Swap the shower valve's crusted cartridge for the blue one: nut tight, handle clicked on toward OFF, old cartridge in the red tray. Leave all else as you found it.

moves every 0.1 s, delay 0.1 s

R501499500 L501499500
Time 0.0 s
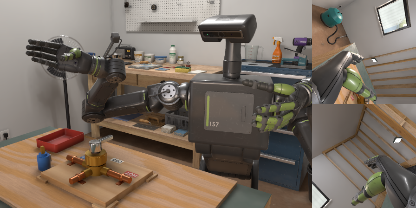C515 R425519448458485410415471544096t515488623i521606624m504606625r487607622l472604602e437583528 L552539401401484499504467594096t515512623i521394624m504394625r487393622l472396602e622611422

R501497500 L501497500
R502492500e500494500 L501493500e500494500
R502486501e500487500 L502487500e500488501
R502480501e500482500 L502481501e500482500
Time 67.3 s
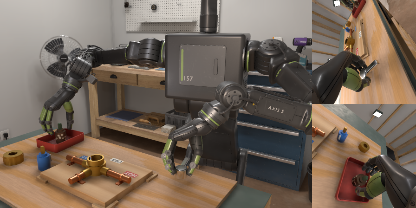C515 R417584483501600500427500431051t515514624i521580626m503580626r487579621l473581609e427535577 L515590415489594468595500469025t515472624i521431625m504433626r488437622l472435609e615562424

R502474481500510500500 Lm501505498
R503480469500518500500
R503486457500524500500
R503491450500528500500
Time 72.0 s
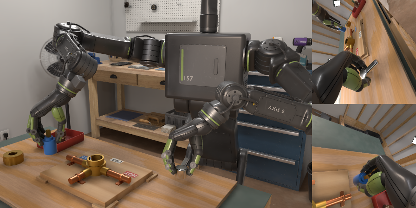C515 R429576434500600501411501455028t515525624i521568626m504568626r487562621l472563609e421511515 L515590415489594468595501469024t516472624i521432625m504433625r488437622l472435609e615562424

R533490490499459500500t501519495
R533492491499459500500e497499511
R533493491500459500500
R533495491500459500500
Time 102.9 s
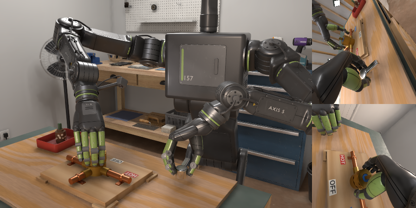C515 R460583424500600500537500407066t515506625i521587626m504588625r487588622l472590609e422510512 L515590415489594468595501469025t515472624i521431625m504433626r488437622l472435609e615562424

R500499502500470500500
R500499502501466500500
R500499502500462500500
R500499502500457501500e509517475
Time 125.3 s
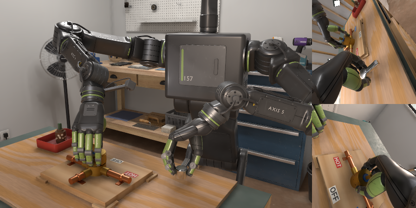C515 R461584424500600501496501400047t515517624i522578625m504580626r487572622l472584610e422512510 L515590415489594468595500469025t515472624i520431625m504433626r488437622l472435609e615562424

R499498498499551500500
R499498499499551500500e522497461
R498498499500551500500
R498499500500549500500e528497462
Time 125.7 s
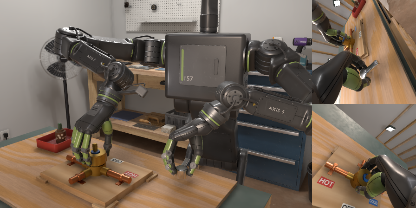C515 R460584423501600500429500430047t515517624i522578625m504580626r487572621l472584610e428515497 L515590415489594468595500469025t515472624i520431625m504433626r488437622l472435609e615562424

R498499501500545501500
R498498501500539501500
R499498501500531500500e517505481
R499499502500527500500e516498485
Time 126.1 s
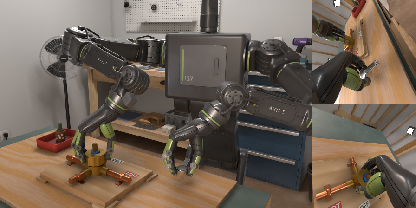C515 R460584423500600500400500496047t515516624i522578625m504580626r487572621l472584610e440516481 L515590415489594468595501469025t515472624i520431625m504433626r488437622l472435609e615562424

R499499502500526500500e517494486
R499499502500525500500e516495487
R499499502500526500500e516495488
R499499502501523500500e517492489
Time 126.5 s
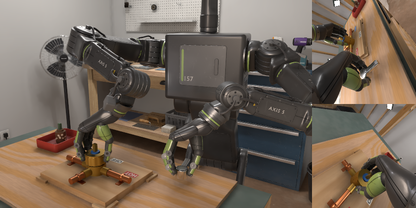C515 R459584423500600499405500531047t515516624i522578625m504580626r487572621l472584610e445514477 L515590415489594468595501469025t515472624i520431625m504433626r488437622l472435609e615562424

R500498503501517500500
R500498503500511500500t507550480r501494499l500499500
hold
R501498503500502500500t510550479
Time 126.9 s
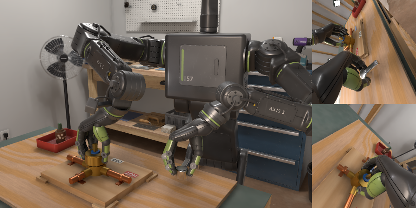C515 R459584423500600500416500555047t512516624i523577626m505580626r487572621l472583610e450512474 L515590415489594468595501469025t515472624i520431625m504433626r488437622l472435609e615562424

hold
hold
Rt505528494i498485497m500490498r501497499
Rt499500500i500499500m500499500r500501500
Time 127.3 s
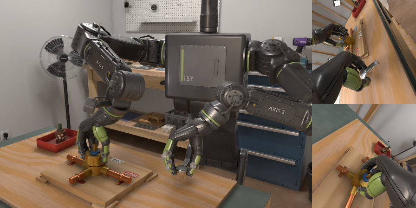C515 R459584423500600500417500556048t513516624i523577626m505580626r487572622l472583610e450512474 L515590415489594468595501469025t515472624i520431625m504433626r488437622l472435609e615562424

Rt499498500i500502500m500502500r500502500l500502500
Rt499497499i500504500m500504500r500504500
R500499501t501489499i499510500m500510500r500512500l500507499
Rt502488499i499513499m499511499r500514500l501508498
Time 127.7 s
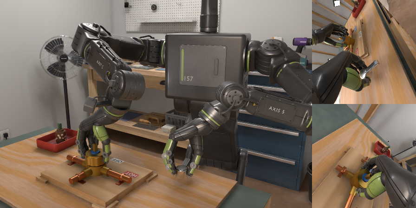C515 R459584423500600500417500556055t512512624i523581626m505583626r487576622l472585610e450512474 L515590415489594468595501469025t515472624i520431625m504433626r488437622l472435609e615562424

Rt502493500i499506499m499505499r500510500l501504499
Rt502500501i499500500m499498500
R500496501t501503500l500499501 L500495501
R500490501t501503500m500497500e502494500 L500487501
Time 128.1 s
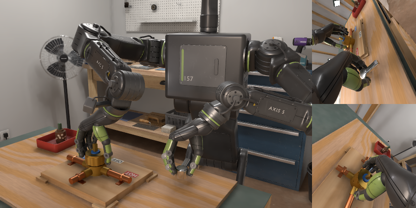C515 R459584423500600500417500556069t515504624i522588625m504589625r487588622l473590609e450512474 L515589415489594468595501469025t515472624i520431625m504433626r488437622l472435609e615562424

R499481503498498500500t500502500e499484505 L496477502500501500500
R497471507495494501500e494473513 L490469503500502500500
R489467514491490502500e484466526 L479466505500504500500
R480470523486484503500e470469542 L467468507500507500500
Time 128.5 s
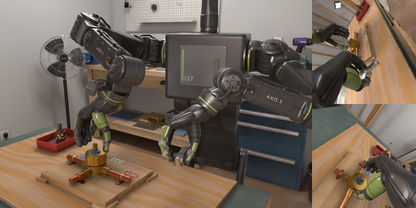C515 R458574424499600495414502551066t515506624i522588626m504587625r487588622l473590609e448505477 L512579415488594469594501467025t515472624i520431625m504433626r488437622l472435609e612558421

R472478532483480503500e455484559 L458473508500509500500
R466487539481478503500 L453478509500509500500
R464492541481478503500 L452483509499509500500
R467494539482479503500 L455489508499508501500
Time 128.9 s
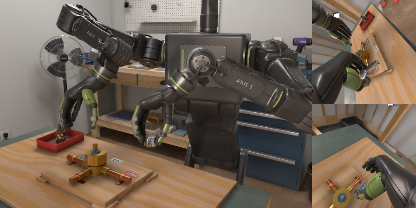C515 R442566440501593465402507517066t515506624i521588626m504587625r487588622l473590609e426499512 L490568419484594471588500453025t515472624i520431625m504433626r488437622l472435609e587551417

R471495536483481503500 L459494507500507501500
R474495532485483503500 L462496506500507501500
R476495528486484502500 L465497506500506501500
R479496525488486502500 L467499506500505501500
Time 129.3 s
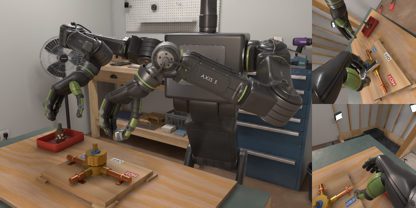C515 R430564453511583445401504487066t515506624i521588626m504587625r487588622l473590609e418518551 L472566422481594473583501444025t515472624i520431625m504433626r488437622l472435609e570547420

R482497521490489502500 L469502505499504501500t502483495i500513497m500504499
R488497514493493502500 L476504504499503501500
R495498506 L485505502
L494504501
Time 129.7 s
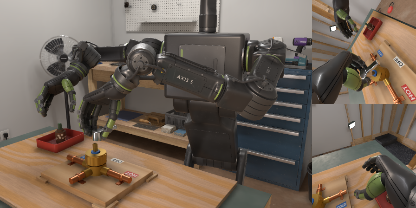C515 R425563459516577438403500475066t515506624i521588626m504587625r487588622l473590609e423532569 L460568424479594473580501440025t515472624i521431625m504433626r488437622l472435609e559546425

L499501500500500500500
hold
hold
hold
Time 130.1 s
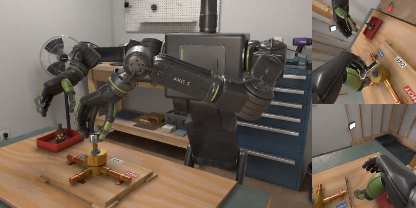C515 R425563459515577438403500476066t515506624i521588626m504587625r487588622l473590609e423532569 L460569424479594473580500440025t515472624i521431625m504433626r488437622l472435609e559546425

hold
hold
R503498499
hold
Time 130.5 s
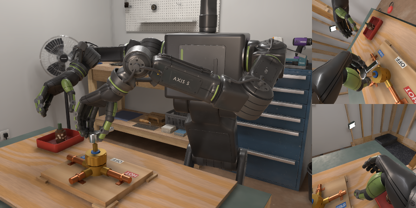C515 R425563459515577438403500476066t515506624i521588626m504587625r487588622l473590609e423532569 L460569424479594473580500440025t515472624i521431625m504433626r488437622l472435609e559546425

hold
hold
L502500501501500500500
L501502500502500499500
L501503500
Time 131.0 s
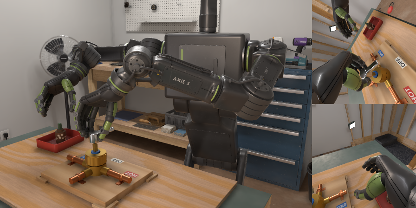C515 R425563459515577438403500476066t515506624i521588626m504587625r487588622l473590609e422531569 L460569424479594473580501440025t515472624i521431625m504433626r488437622l472435609e559546425

L501504501e500499500
L502506501
L502507500
L502507500
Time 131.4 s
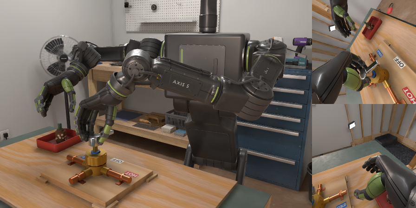C515 R425563459515577438403500476066t515506624i521588626m504587625r487588622l473590609e422531569 L460571424480595475580501440025t515472624i521431625m504433626r488437622l472435609e559546425

L501505501
L501502501
hold
hold
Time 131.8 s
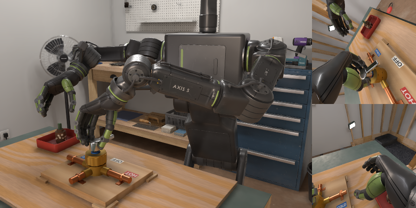C515 R425563459515577438403500476066t515506624i521588626m504587625r487588622l473590609e423531569 L460574424480595475580501440025t515472624i521431625m504433626r488437622l472435609e559548425

hold
hold
L502498501
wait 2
L501498501500499500500t502487496i500509497m500503499
L501498501500498500500t501495499i500503499m500501500
Lt500501500i500499500m500499500r500499500l500499500
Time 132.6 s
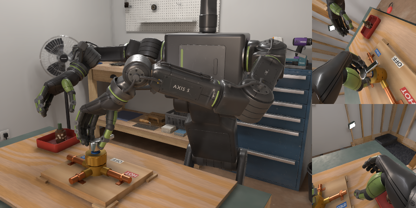C515 R425563459515577438403500476066t515506624i521588626m504587625r487588622l473590609e423531569 L460574424481595474581501441025t515472624i521431625m504433626r488437622l472435609e559548425

L502498501500501500500t500503500i500497500m500497500r500496500l500496500
Lt500505500i500495500m500495500r500494500l500494500
Lt500510500i500492500m500492500r500488500l500488500
L501494501t500507500i500496500m500494500
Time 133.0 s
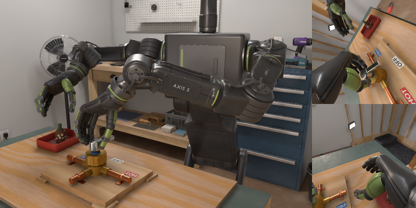C515 R425563459515577438403500476066t515506624i521588626m504587625r487588622l473590609e423531569 L460574424481595474580501441034t515476624i521427625m504429626r488432622l472430610e559548425

L502488500t500504500i500499500m500497499r500494500
L505484497
L508485493
L510490490
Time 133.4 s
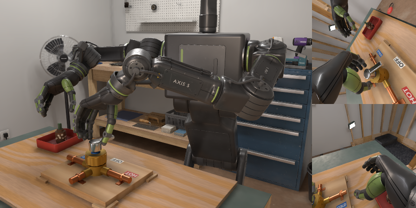C515 R425563459515577438403500476066t515506624i521588626m504587625r487588622l473590609e422531569 L461569423481595474580501441043t515482624i521424625m504424625r488424622l472422610e560545424

L511497489
L509502493
L505505497
L503508499
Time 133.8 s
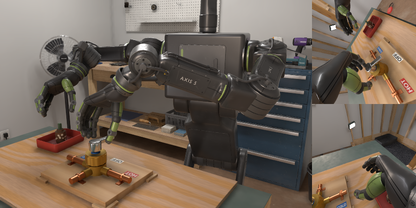C515 R425563458515577438403500476066t515506624i521588626m504587625r487588622l473590609e422531569 L464568419480595475580501441043t515482624i521424625m504424625r488424622l472422610e562545423

L503510499
L504515498
L504519497
R501500499 L505523496499500498500
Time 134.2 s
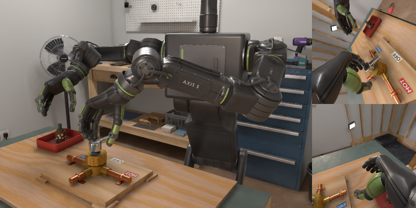C515 R425562459515577438403500476066t515506624i521588626m504587625r487588622l473590609e422531568 L464570420478594475580503440043t515482624i520424625m504424625r488424622l472422610e563548423

L505524495
L504524494i502501502
hold
hold
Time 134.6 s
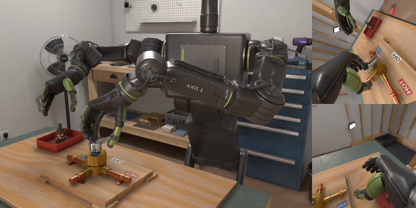C515 R426562459515577438403500476066t515506624i521588626m504587625r487588622l473590609e423531569 L465570420475594476580506440043t515482624i518423624m504424625r488424622l472422610e564549423

L502522494i503502502
hold
L502521495i504502502
Li504502502
L502520495
Li505502501
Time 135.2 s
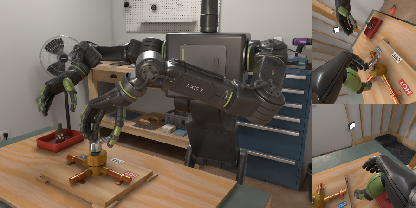C515 R426562459515577438403500476066t515506624i521588626m504587625r487588622l473590609e423531569 L465570420475594476580506440043t515482625i519425626m504424625r488424622l472422610e564549423

L502520495
L503519495
L503519496i504502500
L503518496i504502500
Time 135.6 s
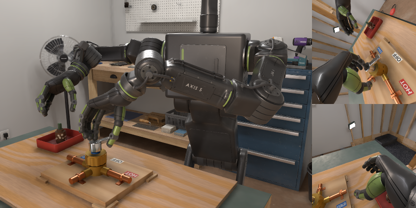C515 R425562459515577438403500476066t515506624i521588626m504587625r487588622l473590609e423531569 L464570420475594476580506440043t515482625i521425626m504424625r488424622l472422610e564549423

L503517496
L503516497
hold
L503515497
L503514498i503501501
L503514498
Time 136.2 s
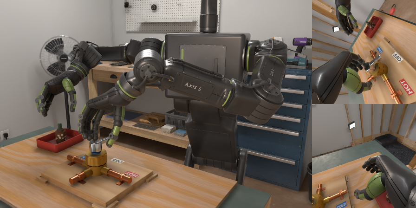C515 R425563459515577438403500476066t515506624i521588626m504587625r487588622l473590609e422531569 L464570419476594476580505441042t515482625i522425625m504424625r488424622l472422610e564548423

L503513498i502501501
L503512498
hold
L503511498
Li501500501
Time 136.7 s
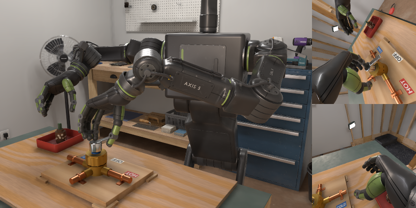C515 R425563459515577438403500476066t515506624i521588626m504587625r487588622l473590609e422531568 L464569419477594476580504441042t515482625i522425626m504424625r488424622l472422610e563548423

L502510499
L502509499
L502509499
L502508499i501499500
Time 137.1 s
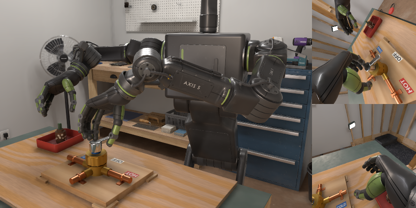C515 R425563459515577438403500476066t515506624i521588626m504587625r487588622l473590609e422531568 L464569419478594475580503441042t515482625i522426626m504424625r488424622l472422610e563547423

hold
L501507500
L501506500
L502505500
L502504500i500498500
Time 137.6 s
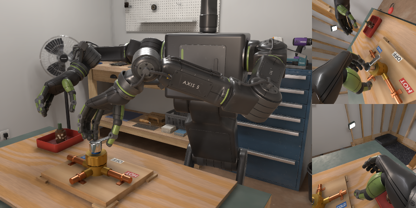C515 R425563459515577438403500476066t515506624i521588626m504587625r487588622l473590609e422531568 L464569419479594475580502440042t515482625i522425625m504424625r488424622l472422610e563547423

hold
L501503500
L501502500
L500498500
L500494500
L500490501
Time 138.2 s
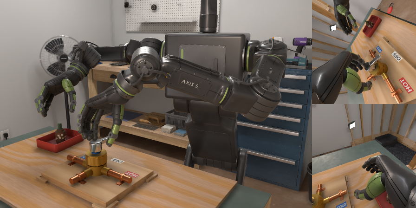C515 R425563458515577438403500476066t515506624i521588626m504587625r487588622l473590609e422531569 L464569419480595475580501440043t515482625i522424625m504424625r488424622l472422610e562546423

L502488502
L502491502i499501500
hold
hold
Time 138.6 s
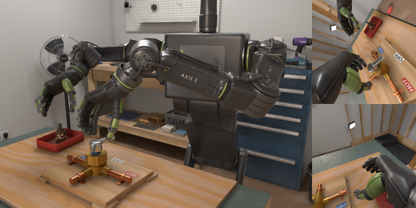C515 R425563459515577438403500476066t515506624i521588626m504587625r487588622l473590609e423531569 L464565419480595474580501441042t515482625i521425625m504424625r488424622l472422610e562544423

hold
hold
L507496502499501501500t500506500i500494500m500494500r500494500l500494500
L514492504497503503500i500493500r500493500
L524489506494505506500l501495500e526504490
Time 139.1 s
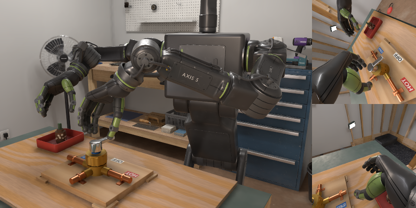C515 R425563459515577438403500476066t515506624i521588626m504587625r487588622l473590609e423531569 L466565420479594473580501440048t515485625i521422625m504421625r488421622l472419610e563544423

L533488509492507508500
L539489511491508508500t500501500
L541490512490509509500
L540493512490509509500
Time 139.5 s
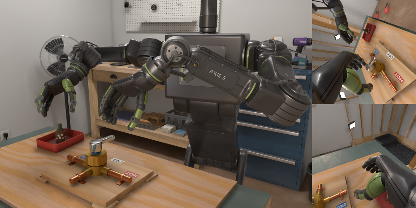C515 R425563459515577438403500476066t515506624i521588626m504587625r487588622l473590609e423531569 L479560423465587465572502431055t515488625i521418625m504418625r488417622l473415610e578548418

L537494511491508508500
L528495508494506505500
L519496505496504503500
L509498503
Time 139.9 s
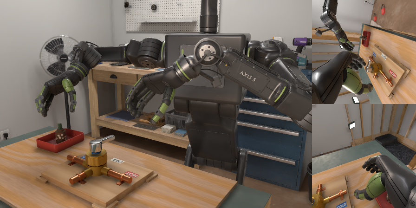C515 R425563459515577438403500476066t515506624i521588626m504587625r487588622l473590609e423532569 L493557427452577459565500424055t515488625i521418625m504418625r488417622l473415610e595552417

hold
L501499500500500500500
hold
hold
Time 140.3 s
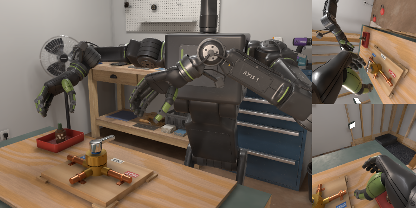C515 R425563459515577438403500476066t515506624i521588626m504587625r487588622l473590609e423532569 L494557427451577459564500423055t515488625i521418625m504418625r488417622l473415610e597552417

hold
hold
hold
hold
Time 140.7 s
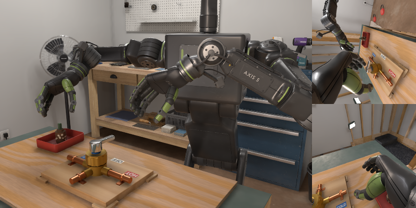C515 R425563459515577438403500476066t515506624i521588626m504587625r487588622l473590609e423531569 L494557427451577459564500423055t515488625i521418625m504418625r488417622l473415610e597553417

hold
hold
hold
hold
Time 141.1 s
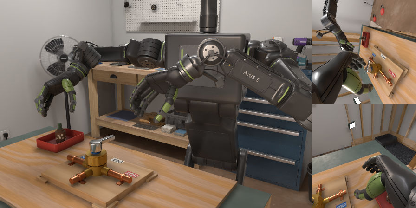C515 R425563459515577438403500476066t515506624i521588626m504587625r487588622l473590609e423531569 L494557427451577459564500423055t515488625i521418625m504418625r488417622l473415610e597552417

done
